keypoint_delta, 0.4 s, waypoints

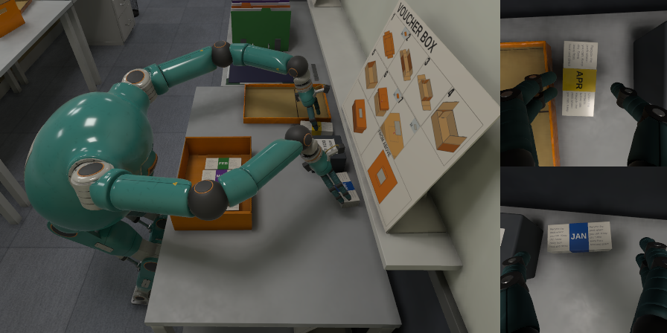R 259 782 703, 58 81 10, 15 2 -99, 126, tips 0 -80 142, 12 79 144, -12 79 144. L 241 801 1028, 37 93 -4, -11 1 -99, 72, tips 0 45 146, 12 -43 147, -12 -44 147. Base. Camera 871, -1 72 70, 100 1 0

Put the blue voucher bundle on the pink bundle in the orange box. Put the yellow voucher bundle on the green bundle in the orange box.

R504512500t500501500i500500500m500500500 L501500498500500496501500505t500500500i500500500m500500500 B500500500
